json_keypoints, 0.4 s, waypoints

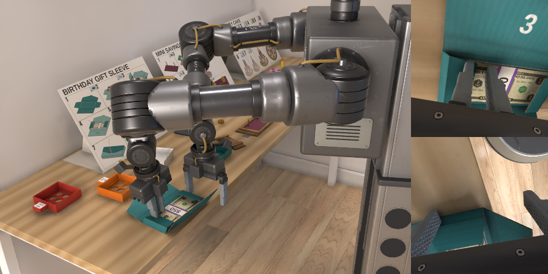R 383 26 23, -3 -1 -100, -90 44 2, 110. L 500 121 23, -7 -16 -99, -43 -89 17, 16. Base. Camera 147 1102 736, 19 -88 -43, -98 -19 -4
{"right": {"points": [386.2, 26.8, 142.8, 441.1, -2.5, 21.3, 324.4, 54.3, 24.3]}, "left": {"points": [508.0, 139.9, 141.4, 492.3, 105.0, 26.2, 507.8, 137.3, 20.0]}, "base": [0.0, 0.0, 0.000]}

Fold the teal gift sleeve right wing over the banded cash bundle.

{"right": {"points": [394.9, 42.1, 150.3, 450.5, 14.7, 28.7, 333.4, 71.2, 31.9]}, "left": {"points": [509.1, 142.5, 131.3, 492.7, 107.2, 16.2, 508.5, 140.2, 9.8]}, "base": [-0.1, 0.0, 0.000]}
